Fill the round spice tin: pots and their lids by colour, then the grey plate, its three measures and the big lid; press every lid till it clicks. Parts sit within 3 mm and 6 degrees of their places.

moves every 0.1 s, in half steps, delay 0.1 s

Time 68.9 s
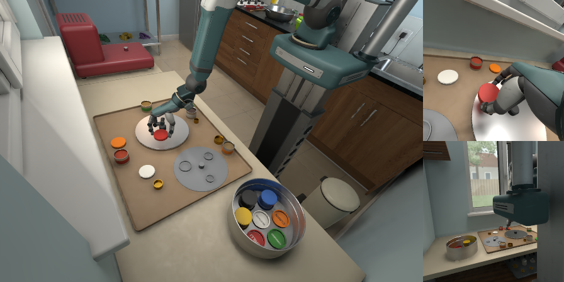C545 R467642389498594466400500507033t515514624i515578625m506545563e523509418

R405484435
R405486435499496503500
R410490436500496500500
R422498446500496500500
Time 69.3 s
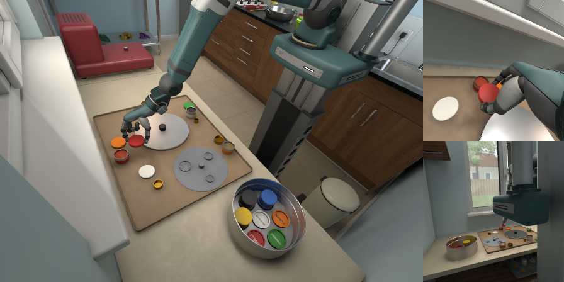C545 R448639375499594466400500503033t515514624i515578625m506545563e522516415

R440508460
R469510480
R489504493
hold
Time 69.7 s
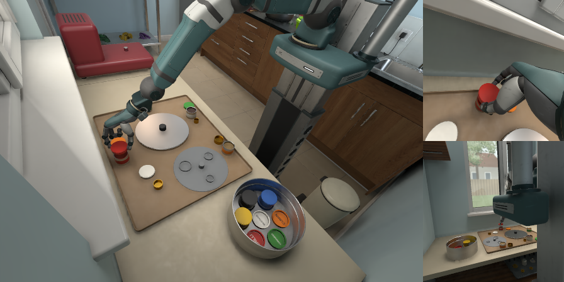C545 R438640368500594466400501502033t515514624i515578625m506545563e521526413

hold
R498518501498502501500
R497534499
R500540500498502501500
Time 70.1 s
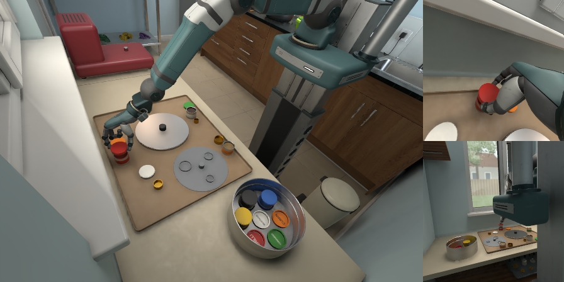C545 R438641368500594465400500502033t515514624i515578625m506545563e521528413

R500532500
R501526502
R500516500
R500510500
